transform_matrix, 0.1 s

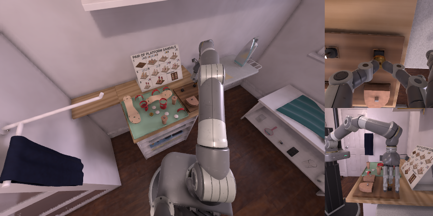R 804 -6 86, 0 0 -100, 57 -82 0, 4, tips 0 -11 175, 30 101 174, 0 16 178, -30 94 176. Camera 11 168 757, 56 9 -82, 15 -99 0
matrix: 0.824 0.566 -0.002 0.804 0.566 -0.824 -0.001 -0.006 -0.003 0.000 -1.000 0.086; gripper: 0.004; thumb: 0.000 -0.011 0.175; index: 0.030 0.101 0.174; middle: 0.000 0.016 0.178; ring: -0.030 0.094 0.176

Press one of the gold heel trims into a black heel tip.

matrix: 0.825 0.565 -0.004 0.804 0.565 -0.825 -0.002 -0.006 -0.004 -0.001 -1.000 0.082; gripper: 0.000; thumb: 0.000 -0.003 0.172; index: 0.030 0.100 0.175; middle: 0.000 0.001 0.172
